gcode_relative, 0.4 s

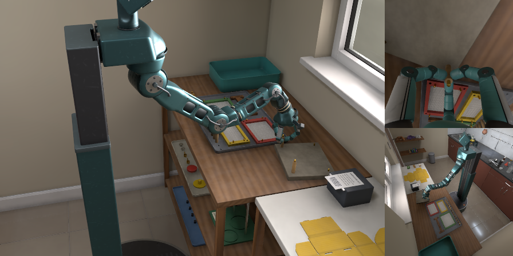R 651 92 53, -1 1 -100, -96 28 2, 8, tips 0 -13 135, 10 6 136, -11 6 136. Base. Camera -130 -1299 1056, 23 82 -52, 96 -27 0

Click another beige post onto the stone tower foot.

G91 G1 X-7.2 Y-1.1 Z0.1 A0.3 B0.3 C2.0 S6.9
